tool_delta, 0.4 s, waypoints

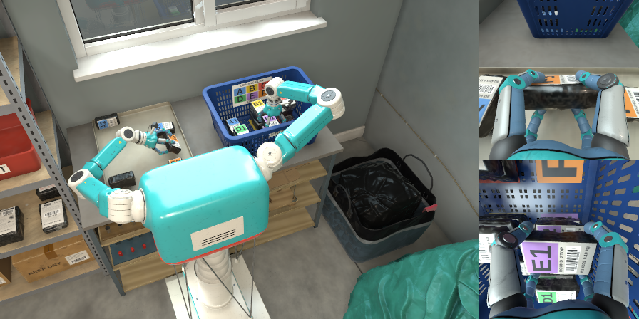R 145 1314 1400, -1 100 1, -40 0 -92, 98, tips 0 -57 124, 56 0 124, 0 54 124, -54 0 124. L -334 1376 1336, 79 53 31, 61 -60 -52, 62, tips 0 41 122, 37 0 122, 0 -35 123, -34 0 122. Base. Camera 1447, 0 75 67, 100 0 0

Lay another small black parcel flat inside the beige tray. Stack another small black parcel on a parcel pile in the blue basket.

R502499522500499500485t500510501i477496499m503480499r518496499 L489490509500500500485t500496500i483498496m505515495r509497498
